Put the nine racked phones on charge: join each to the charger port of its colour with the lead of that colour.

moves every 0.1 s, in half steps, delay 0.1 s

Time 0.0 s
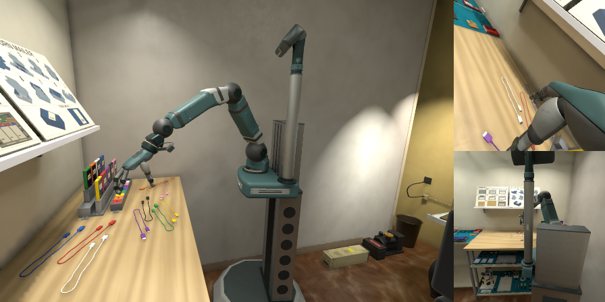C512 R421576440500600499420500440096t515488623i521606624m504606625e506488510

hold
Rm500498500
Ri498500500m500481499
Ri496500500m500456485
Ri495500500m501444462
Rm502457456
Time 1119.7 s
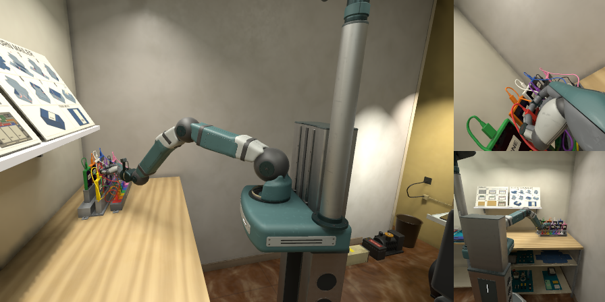C512 R348583512402506482482497598000t518537606i519558608m506545565e464525463

Rt500495501i499504500
R504498501t500492501i499506500m500500502
R523492505500502500500t499492500i499504500
R543486511500504500500t499493500m500500501
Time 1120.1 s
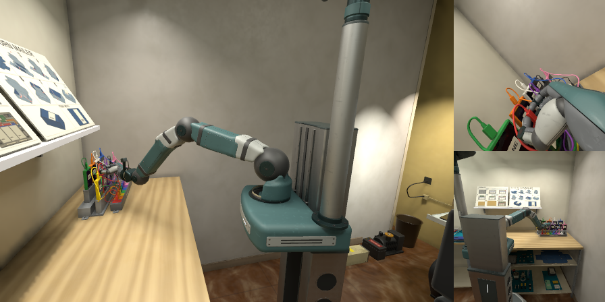C512 R349582512402506482482497598008t518531606i518563608m506544573e465525463

R562482516500506500500t500499500
R571480518500508500500t500502500
R583482518500508500500
R596484518500510500500
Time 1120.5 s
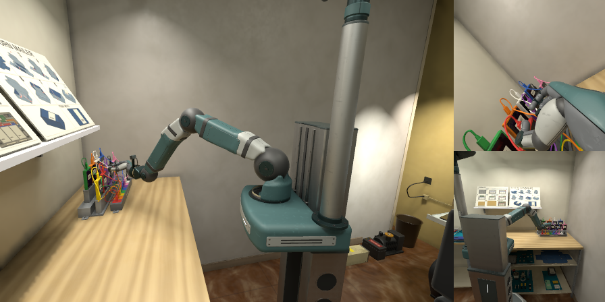C512 R361579515401506487486497599014t517526607i517566607m506544574e469515464

R602486518500510500500t500501500
R600488517500510500500
R583490510500508500500
R561492506500506500500
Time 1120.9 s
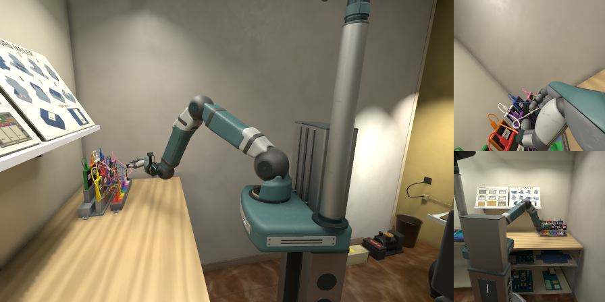C512 R385575520400506495495497600012t517528607i517566607m506544574e479502466

R533496504500504500500
R511500501
hold
hold
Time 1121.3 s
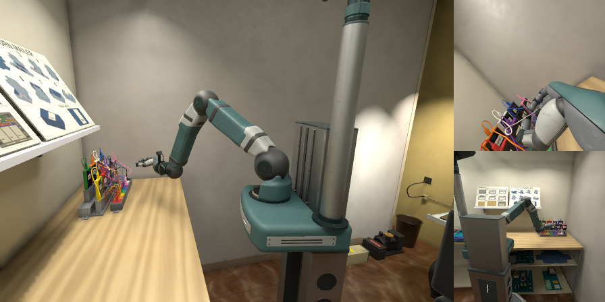C512 R391575520400506497497497600012t517528607i517566607m506544574e481500467

hold
R520500510507502487500t499494500i499506500
R542500520515506474500t498489502i499511500
R559498528522506464500
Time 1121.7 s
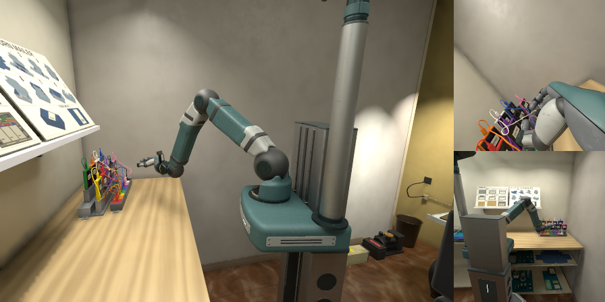C512 R395575522401516500499491600019t516523607i517571608m506544574e484497467

R568500531526506456500t499494500
R575502531527506452500
R576502528524504450500
R575502527522502451500t501500499
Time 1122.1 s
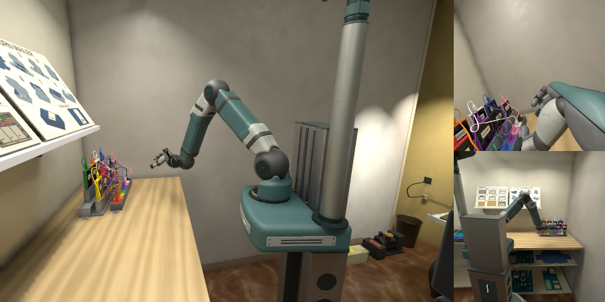C512 R411576529412547510496473596028t516517607i516577608m506544574e494487466

R575502525522498449500
R576502522521496447500
R576502520519494448500
R576504520517492448500
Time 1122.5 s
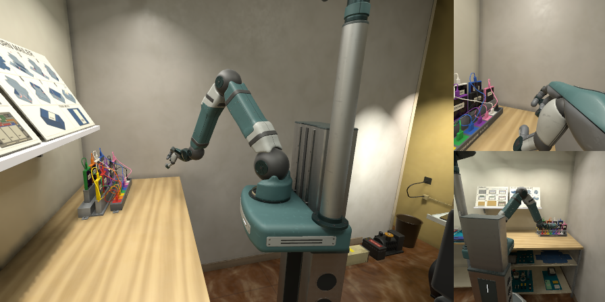C512 R426578533432571517484463592028t517517607i516577608m506544574e501481464

R576506516515490449500
R576504514513488450500
R577504511513484448500
R576506508511482448500
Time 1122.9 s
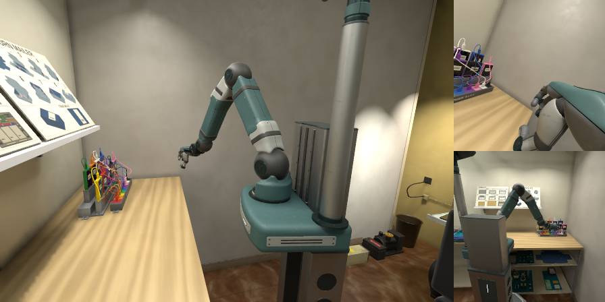C512 R443580537461590522462463585028t517517606i516577608m506544574e510475460

R575508506509480449500
R575508504507478450500
R573508500505476450500
R572508496504474453500
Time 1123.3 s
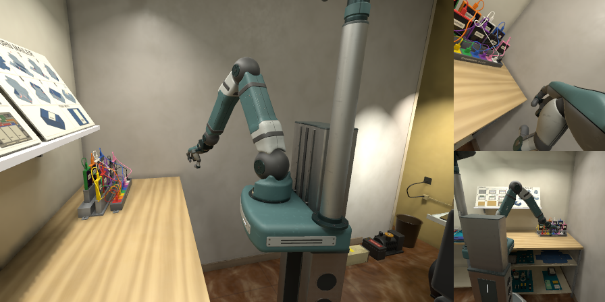C512 R462582537497597525435479573028t517517606i516577608m506544574e518471456

R572508496503474455500
R560506496501476464500
R543506497500482473500
R525504499499490484500
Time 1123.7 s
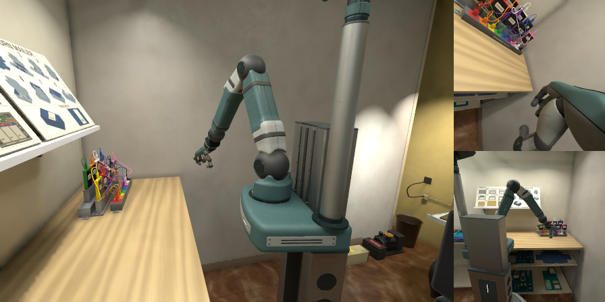C512 R475583536517595527421496561028t517517606i516577608m506544574e521470454

hold
hold
hold
hold
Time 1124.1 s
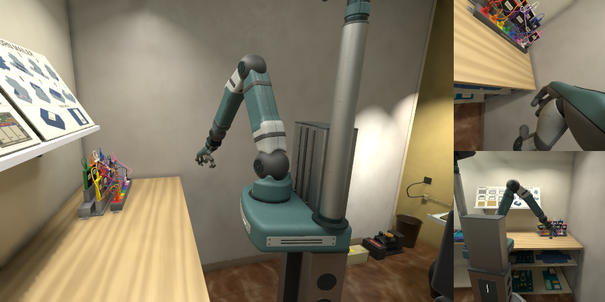C512 R477584536520594527419500559028t517517606i516577608m506544574e522470454

hold
hold
hold
hold
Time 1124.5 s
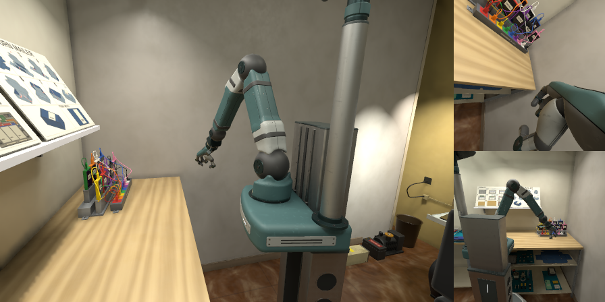C512 R477584536520594527419500559028t517517606i516577608m506544574e522470454

hold
hold
hold
hold
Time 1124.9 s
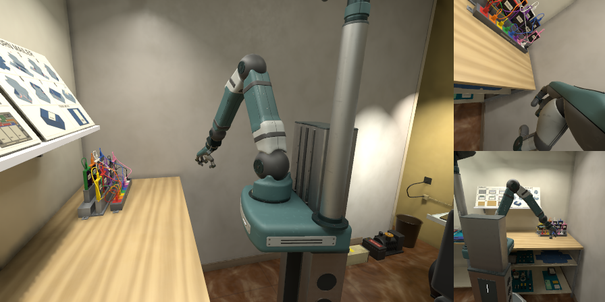C512 R477584536520594527419500559028t517517606i516577608m506544574e522470454

done
